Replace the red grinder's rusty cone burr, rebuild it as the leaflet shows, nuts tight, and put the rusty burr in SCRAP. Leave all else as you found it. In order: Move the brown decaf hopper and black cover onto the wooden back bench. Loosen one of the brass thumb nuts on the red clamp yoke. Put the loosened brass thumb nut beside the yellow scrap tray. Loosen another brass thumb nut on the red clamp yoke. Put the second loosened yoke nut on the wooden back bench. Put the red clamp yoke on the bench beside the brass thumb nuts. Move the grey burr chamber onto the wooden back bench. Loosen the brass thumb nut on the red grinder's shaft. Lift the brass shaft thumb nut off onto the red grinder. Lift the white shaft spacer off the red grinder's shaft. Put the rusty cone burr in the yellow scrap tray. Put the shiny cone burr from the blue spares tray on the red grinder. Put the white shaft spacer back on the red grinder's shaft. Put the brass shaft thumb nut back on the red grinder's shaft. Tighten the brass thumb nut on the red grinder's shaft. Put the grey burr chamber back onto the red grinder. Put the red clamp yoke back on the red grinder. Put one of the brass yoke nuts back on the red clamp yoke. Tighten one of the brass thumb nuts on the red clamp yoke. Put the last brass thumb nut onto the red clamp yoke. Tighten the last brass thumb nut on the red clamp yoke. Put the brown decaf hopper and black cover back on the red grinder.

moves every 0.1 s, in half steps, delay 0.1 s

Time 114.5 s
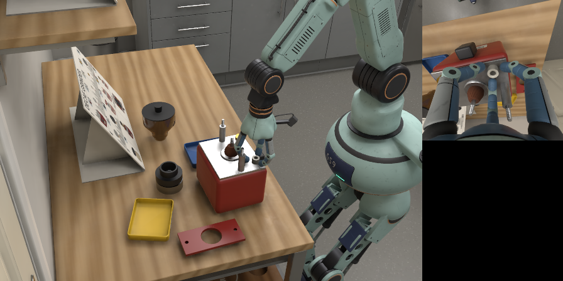C538 R534707504500600500463500407032t500476646i521512646m479512646e590585535

R466448510500480500500
R448448516500472500500
R438452524500470500500
R444468528502480500500
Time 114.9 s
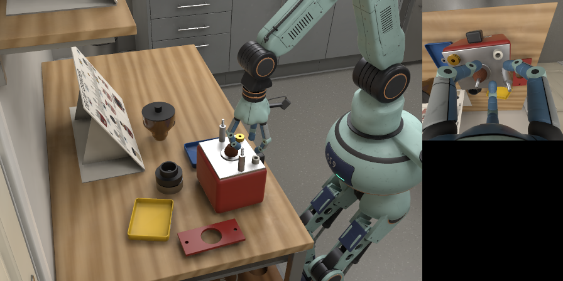C538 R527696506500600500476500403045t500469646i526515646m474515646e592584538

R456488528502492500500
R476498518
hold
R500500500
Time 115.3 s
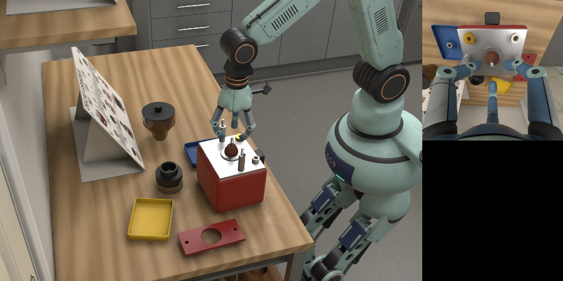C538 R518691511500600500485500401046t500469646i526515646m473516646e588585538

hold
R500504500t500504500i497499500m503498500
R500524500t500503499i496498499m504498499
R500544500t500503500i497499500m503498500
